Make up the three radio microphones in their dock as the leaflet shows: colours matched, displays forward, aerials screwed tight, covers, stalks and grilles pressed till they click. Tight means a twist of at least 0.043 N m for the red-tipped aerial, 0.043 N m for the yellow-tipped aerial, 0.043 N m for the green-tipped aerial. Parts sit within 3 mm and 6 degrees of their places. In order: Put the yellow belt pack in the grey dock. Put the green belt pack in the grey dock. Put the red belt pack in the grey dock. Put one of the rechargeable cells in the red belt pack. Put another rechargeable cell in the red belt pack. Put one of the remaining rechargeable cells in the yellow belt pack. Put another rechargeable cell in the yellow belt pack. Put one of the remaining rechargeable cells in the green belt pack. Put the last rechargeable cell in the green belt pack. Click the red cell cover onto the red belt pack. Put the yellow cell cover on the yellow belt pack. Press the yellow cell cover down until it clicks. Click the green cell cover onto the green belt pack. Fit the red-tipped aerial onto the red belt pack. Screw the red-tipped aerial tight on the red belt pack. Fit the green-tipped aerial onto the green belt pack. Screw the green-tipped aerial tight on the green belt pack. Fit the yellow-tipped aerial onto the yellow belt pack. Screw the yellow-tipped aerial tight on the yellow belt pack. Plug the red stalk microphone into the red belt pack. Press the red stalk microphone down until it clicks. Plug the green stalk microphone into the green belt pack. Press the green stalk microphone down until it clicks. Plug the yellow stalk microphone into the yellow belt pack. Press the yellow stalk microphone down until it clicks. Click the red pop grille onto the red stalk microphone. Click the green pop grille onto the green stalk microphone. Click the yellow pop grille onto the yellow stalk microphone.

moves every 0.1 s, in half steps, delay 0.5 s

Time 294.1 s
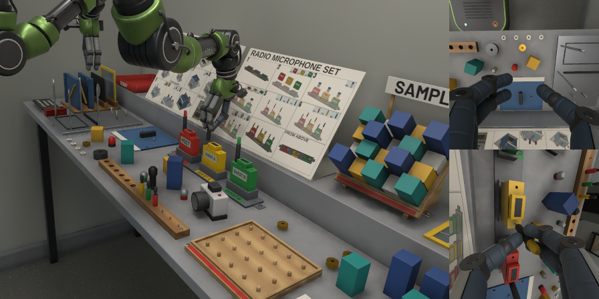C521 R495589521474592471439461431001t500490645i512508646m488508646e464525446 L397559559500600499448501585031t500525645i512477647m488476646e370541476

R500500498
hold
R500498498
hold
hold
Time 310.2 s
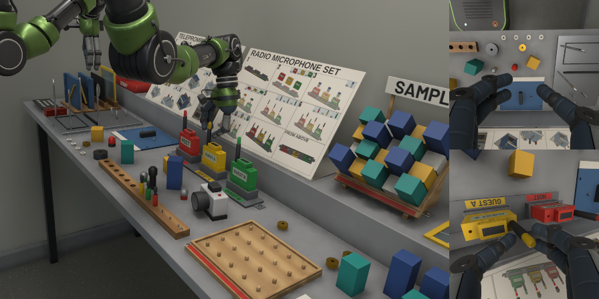C521 R496592520468591525428460557020t500481645i512518647m488518647e462530439 L397559559500600499448501585031t500525645i512477647m488476646e370541476

R492498501500380498500
R494498499502404500500
R496498497502428500500
R498498498502458500500
hold
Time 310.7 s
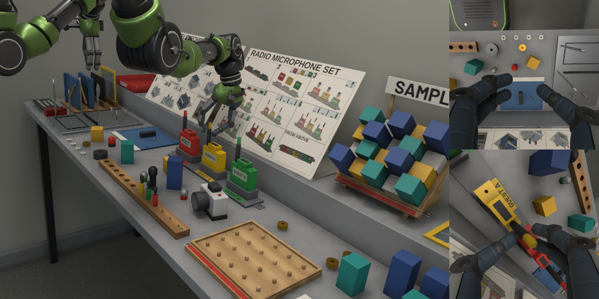C521 R495592521461592489411460477020t500481645i512518647m488518647e464527444 L397559559500600499448501585031t500525645i512477647m488476646e370541476

hold
R499498496500498500500
hold
hold
hold
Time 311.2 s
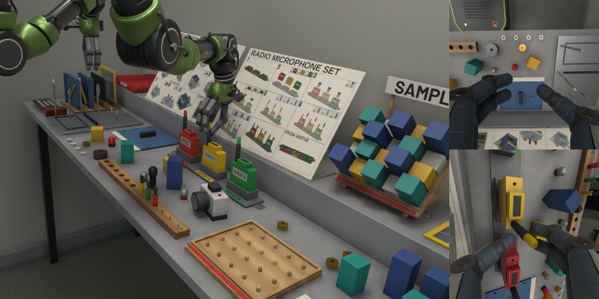C521 R494592521474592470439460432020t500481645i512518647m488518647e463525446 L397559559500600499448501585031t500525645i512477647m488476646e370541476

Rt500505500i500494500m500495500
R498498498
R498498498500502500500t500505500i500494500m500494500
Rt500505500i500494500m500494500
Rt500505500i500494500m500494500
R498500498500502500500t500499500i500499499m500494500
R498500498500504500500t500499500m500494500
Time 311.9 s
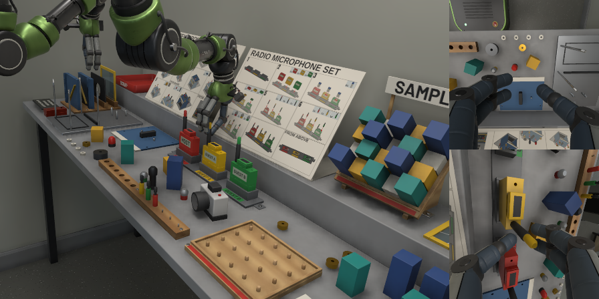C521 R494592520474592470439460431016t500483645i512516647m488516647e463526446 L397559559500600499448501585031t500525645i512477647m488476646e370541476

R500500498500506500500t500505498i500494498m500498499
R500498498502512500500t500510496i500491497m500496497
R503498496500524500500t500513495i500489496m500495496
R503498496500544500500i500489496
R505498495500568500500t500510496i500488496
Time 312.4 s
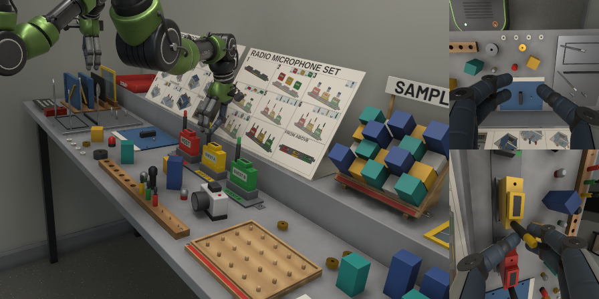C521 R494592520473592470438460432007t500486646i512512647m488506647e463525446 L397559559500600499448501585031t500525645i512477647m488476646e370541476

R507498495500598500500t500509496i500487495m500499500
R507498493500624500500
R509498491500638500500
R508498489500646500500
R506498489500648500500
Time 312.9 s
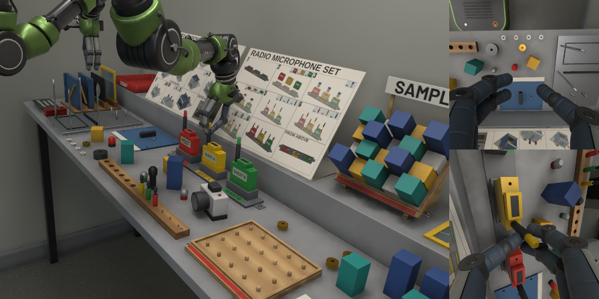C521 R494592521467592477425460448000t500490645i512512648m488501643e463526445 L397559559500600499448501585031t500525645i512477647m488476646e370541476

R504498486498648500500
R502498488498648500500
R500498488498648500500
R498498488498648500500
R496500487498648500500
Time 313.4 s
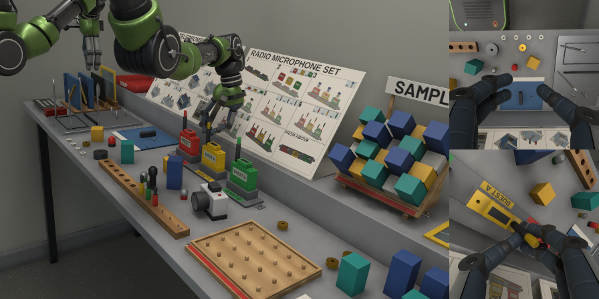C521 R495592520462591514414459531000t500490645i512512648m488501644e463529440 L397559559500600499448501585031t500525645i512477647m488476646e370541476

R493498489500646500500
R491498489500646500500
R491498491500648502500
R491498493500648502500
R488498496500648502500
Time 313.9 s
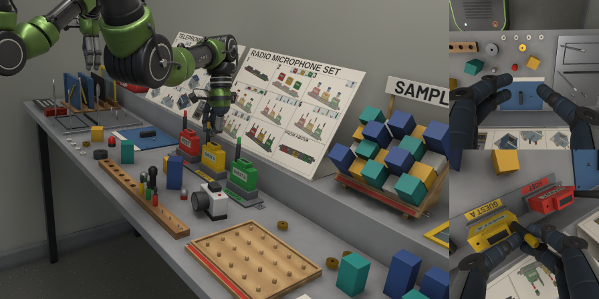C521 R496592519493592540485460590000t500490645i512512648m488501644e459532434 L397558559500600499448501585031t500525645i512477647m488476646e370541476

R488498498500648502500
R488498500500648502500
R490498503500648502500
R492498503500650500500
R492498503502648500500
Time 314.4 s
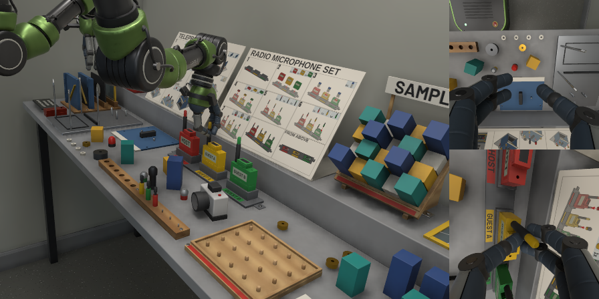C521 R495592518531592526571460558000t500490645i512512648m488501644e457533434 L397558559500600499448501585031t500525645i512477647m488476646e370541476

R493498505502636500500t500508497
R495498505502622500500
R497498504502598500500
R498498502502572500500
R498498500502544500500
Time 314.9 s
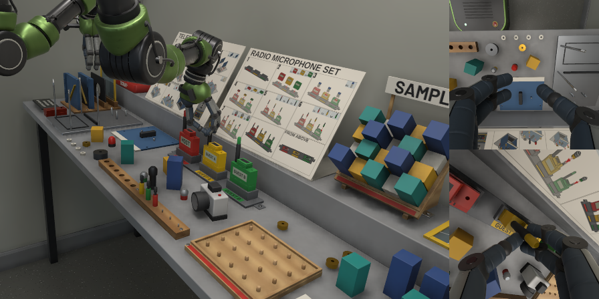C521 R494592518538591485585459467000t500490645i512512648m488501644e458530439 L397559559500600499448501585031t500525645i512477647m488476646e370541476

hold
hold
hold
hold
R500498498500496500500t500506498i500490496
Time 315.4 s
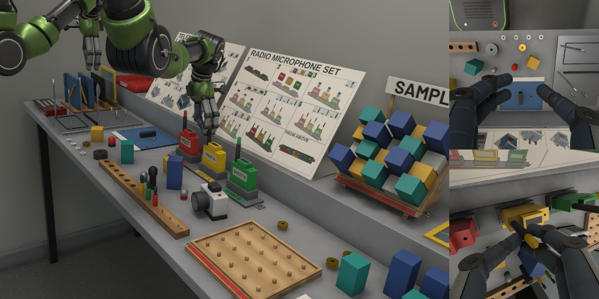C521 R493592519520592466547460421000t500489645i512512648m488501644e459528443 L397559559500600499448501585031t500525645i512477647m488476646e370541476

R501498496500492500500t500502499i500496499
R499498496500480500500t500499500i500501500m500501500
R499500494500468500500t500498500i500502500m500503500
R497500492500446500500t500497500i500503500m500504501
R499498490500424500500t500496500i500504500m500505501
R500498488500398500500t500493500i500505499m500512502
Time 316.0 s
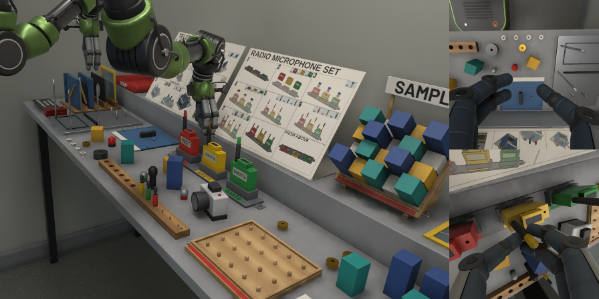C521 R493592519520592465545460420001t500489645i512512648m488501644e459528443 L397559559500600499448501585031t500525645i512477647m488476646e370541476

R502498488500380500500t500495500m500512502
R504500488500370500500t500498500i500502499m500510502
R503498490500364500500
R505500491500362500500
R507498493500362500500m500502500
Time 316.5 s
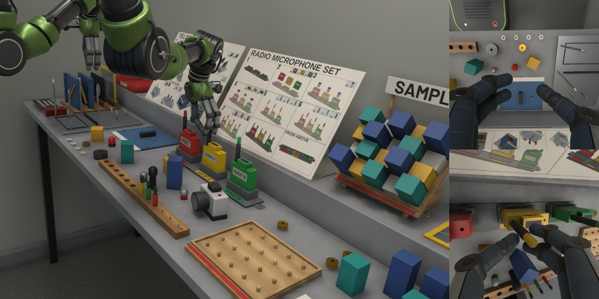C521 R493592518532592476574460445012t500483645i512516648m488507645e458530440 L397559559500600499448501585031t500525645i512477647m488476646e370541476

R509500493498362502500
R509498495498364500500
R506498497498362500500
R506498499498362500500
R506500501498362500500
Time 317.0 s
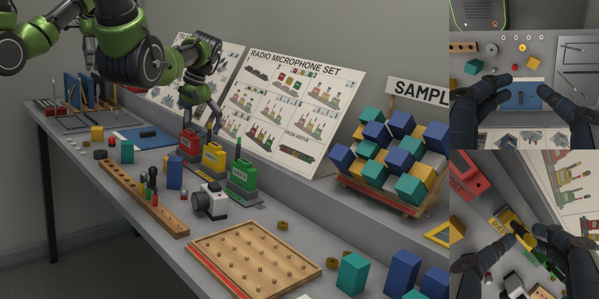C521 R495592517538591513587459528020t500481645i512518647m488517647e456533434 L397559559500600499448501585031t500525645i512477647m488476646e370541476

R506500503498362500500
R505498505498362500500
R505498505498362500500
R503498505500362500500
R499498504500362500500
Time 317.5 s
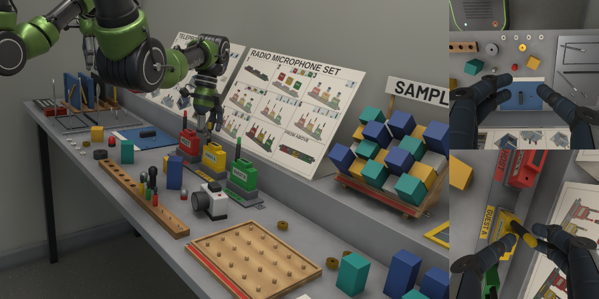C521 R496592518511591539524460588020t500481645i512518647m488518646e458533433 L397558559500600499448501585031t500525645i512477647m488476646e370541476

R499498506500362498500
R497498506500362498500
R495498505500362498500
R493498505500364498500
R493498505500374498500
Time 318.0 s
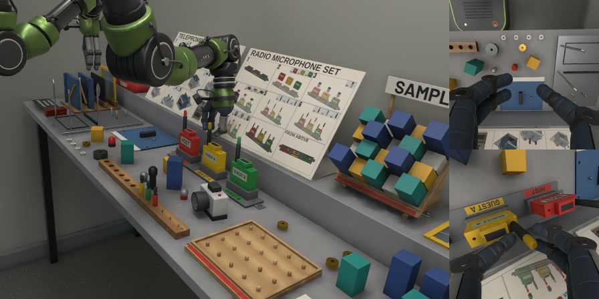C521 R496592520473591531440459569020t500481645i512518647m488518646e462531437 L397559559500600499448501585031t500525645i512477647m488476646e370541476

R494498503500388498500
R494498501500410498500
R496498497502432500500
R499498496502458500500
R499498496
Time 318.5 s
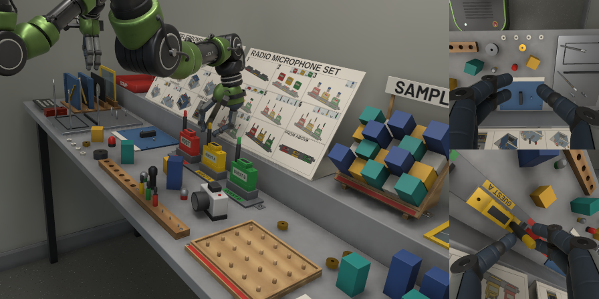C521 R495592520460592495409460490020t500481645i512518647m488518646e464527443 L397559559500600499448501585031t500525645i512477647m488476646e370541476

hold
hold
hold
R500498500t500504500i500496500m500496500
R500498500500502500500t500505500i500495500m500495500
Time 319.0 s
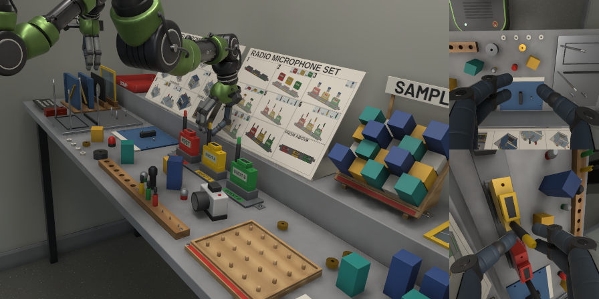C521 R494592520466592478423460450020t500481645i512518647m488518646e464526445 L397559559500600499448501585031t500525645i512477647m488476646e370541476

Rt500505500i500495500
Rt500505500i500495500m500495500
R498498498500502500500t500505500i500495500m500495500
Rt500500499i500499500m500495500
R498498498500504500500t500499499m500495500
R500500498500506500500t500499500m500495500
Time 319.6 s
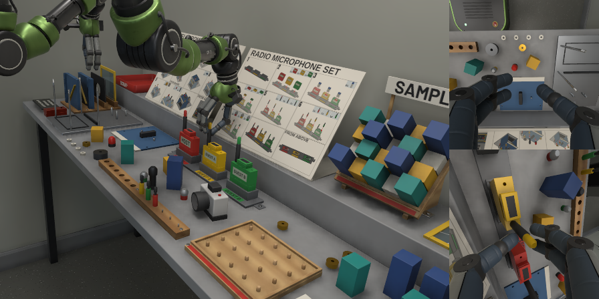C521 R494592521467592478423460450012t500485645i512514647m488514646e464526445 L397559559500600499448501585031t500525645i512477647m488476646e370541476

R500500498500512500500i500498499m500500499
R503498496500524500500t500509497i500492497m500495497
R503498496500544500500t500516493i500487495m500491495
R505498495500568500500t500518490i500484493m500488494
R505498493500598500500t500516492m500491496
